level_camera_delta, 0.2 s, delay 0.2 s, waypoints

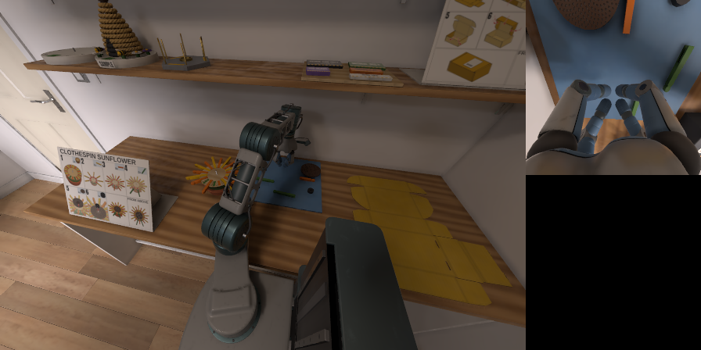R 103 580 696, -6 100 2, -80 -4 -59, 18, tips 0 -18 158, 18 0 158, 0 19 157, -18 0 158. Base. Head -78 44. Camera 674, 0 69 72, 100 0 0

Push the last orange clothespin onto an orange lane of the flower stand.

R579511473499509495501t500500500i500500500m500500500r500500500 B500500500 E500500
